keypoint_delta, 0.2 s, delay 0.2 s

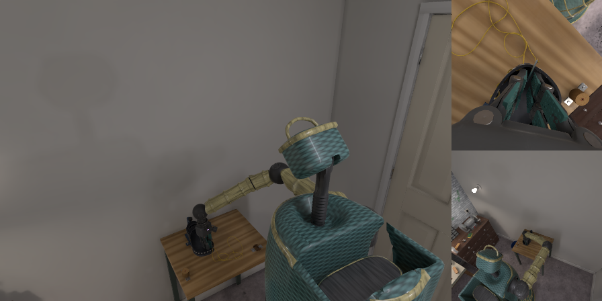R -172 1216 1217, 9 99 -7, -63 0 -78, 12. Camera 1313, -2 45 89, 100 5 0

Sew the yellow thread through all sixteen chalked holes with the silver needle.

R489475508541489472536489465
